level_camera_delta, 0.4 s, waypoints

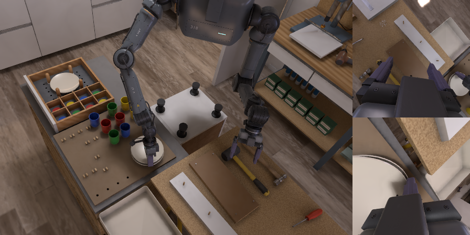R 18 1387 784, 9 90 -41, 19 -43 -88, 0. L 418 1087 672, -12 87 -49, -97 -1 22, 94. Camera 1443, 9 78 62, 99 -11 0

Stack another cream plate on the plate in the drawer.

R497490509 L500500500
